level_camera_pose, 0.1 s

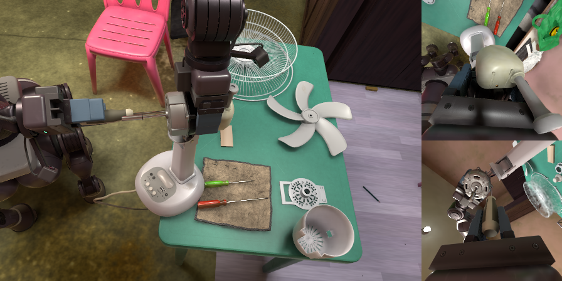R -161 413 293, 97 6 22, -15 90 40, 25. L 23 396 296, -1 98 -22, 23 -21 -95, 74. Camera 1447, 9 86 51, 99 -10 0
R460603323597506522485590540025 L506599324499598478523479405074

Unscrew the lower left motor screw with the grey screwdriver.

R463603325597506523486593534000 L502598323493597477528480406065
